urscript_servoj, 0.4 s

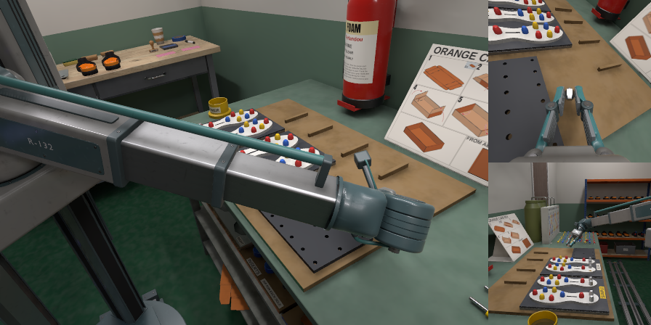R joints -14 75 142 142 57 -93 56, 663 346 67, -38 77 -51, 81 54 23, 17. Torso joints 706. Base. Camera 740 -208 525, -46 70 -54, 87 47 -12
servoj([-0.2386, 1.3101, 0.142, 0.142, 0.9976, -1.6155, 0.9723])
rq_move(209)
set_torso([0.706])
set_base([0.000, 0.000, 0.0000])

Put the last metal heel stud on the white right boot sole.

servoj([-0.3248, 1.3896, 0.107, 0.107, 0.8754, -1.6228, 0.2905])
rq_move(254)
